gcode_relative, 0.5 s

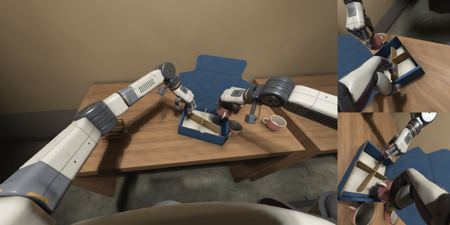R 490 -317 952, 26 -25 -93, 70 72 0, 50, tips 15 3 125, 15 92 127, 6 45 63, -11 43 56, -22 42 51. L 550 -131 892, 0 0 -100, 40 92 0, 40, tips 15 -20 125, 24 -74 125, 7 -75 125, -10 -40 66, -21 -39 60. Base. Camera 127 -8 1377, 65 -7 -76, -10 -99 0

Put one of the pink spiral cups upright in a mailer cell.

T1 G91 G1 X0.0 Y0.0 Z0.0 A0.0 B0.0 C0.0 S35.1
T2 G91 G1 X1.1 Y-3.2 Z-31.9 A0.0 B0.0 C-0.5 S39.6
